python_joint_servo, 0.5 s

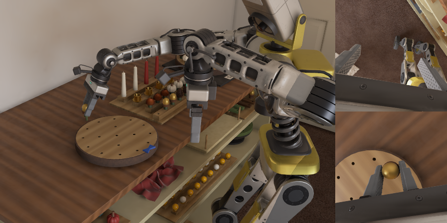R joints 80 21 -84 53 -101 62 5, 662 -130 117, 37 20 -91, 46 -89 0, 30. L joints 7 115 19 119 125 -99 35, 296 342 356, 0 0 -100, 0 -100 0, 110. Torso joints 423. Base. Camera 358 1282 914, 0 -87 -49, -100 -2 3
right.servo_j([1.391, 0.358, -1.459, 0.927, -1.769, 1.077, 0.092])
right.gripper.move(0.030)
left.servo_j([0.115, 2.009, 0.337, 2.077, 2.179, -1.722, 0.605])
left.gripper.move(0.110)
torso.move(0.423)
base.move(0.000, 0.000, 0.000)

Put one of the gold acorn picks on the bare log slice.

right.servo_j([1.360, 0.351, -1.463, 0.899, -1.774, 1.043, 0.073])
right.gripper.move(0.020)
